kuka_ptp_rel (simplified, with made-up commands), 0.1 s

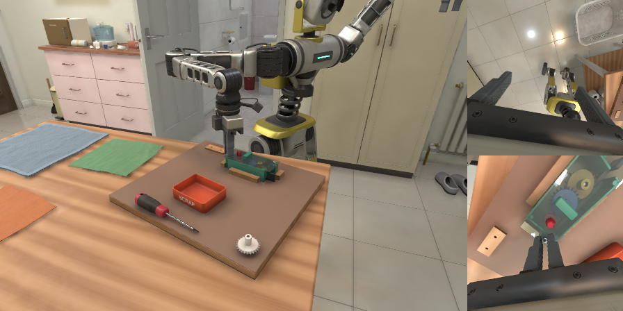R joints 91 136 -92 135 -92 90 108, 136 -467 1003, 0 0 -100, 94 -33 0, 10. L joints -20 147 49 71 139 -114 28, 386 266 1375, 0 0 -100, 0 -100 0, 110. Torso joints 464. Base. Camera 733 -957 1400, -67 57 -47, 65 76 0

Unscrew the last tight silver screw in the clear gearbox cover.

R: PTP_REL {A1 -0.71, A2 0.20, A3 0.16, A4 0.19, A5 0.15, A6 -0.64, A7 -11.59}
R: GRIP(7.8)
L: PTP_REL {A1 0.03, A2 -0.10, A3 -0.02, A4 0.16, A5 -0.02, A6 0.08, A7 0.04}
